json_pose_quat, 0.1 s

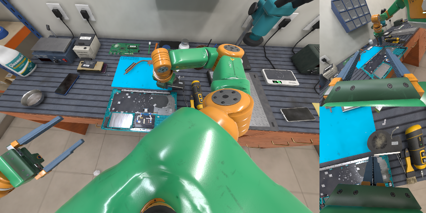R 316 -268 836, 14 -27 -95, -89 -45 0, 1. L 317 119 970, 11 -99 -7, -95 -8 -31, 80. Camera 98 -40 1279, 32 -27 -91, -65 -76 0
{"right": {"position": [0.316, -0.268, 0.836], "rotation": [0.080, 0.841, -0.517, 0.135], "gripper": 0.001}, "left": {"position": [0.317, 0.119, 0.970], "rotation": [0.370, 0.462, -0.568, 0.572], "gripper": 0.080}}

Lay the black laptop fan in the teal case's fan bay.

{"right": {"position": [0.310, -0.217, 0.831], "rotation": [0.077, 0.842, -0.518, 0.131], "gripper": 0.000}, "left": {"rotation": [0.370, 0.461, -0.568, 0.573]}}
